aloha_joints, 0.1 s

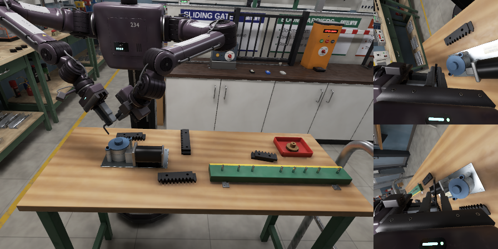R joints 113 43 -125 119 -21 -5 12, 497 -8 178, 35 61 -71, -35 -61 -71, 22. L joints 97 35 -103 88 -57 45 125, 470 20 182, -35 -61 -71, 35 61 -71, 5. Torso joints 778. Base. Camera 1147 228 587, -84 4 -54, 2 100 5
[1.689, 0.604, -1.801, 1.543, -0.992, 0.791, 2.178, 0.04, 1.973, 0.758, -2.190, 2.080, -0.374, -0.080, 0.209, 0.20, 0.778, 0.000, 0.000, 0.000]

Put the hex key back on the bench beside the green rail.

[1.689, 0.604, -1.800, 1.544, -0.992, 0.791, 2.179, 0.00, 2.001, 0.793, -2.192, 2.112, -0.396, -0.075, 0.206, 0.20, 0.778, 0.000, 0.000, 0.000]
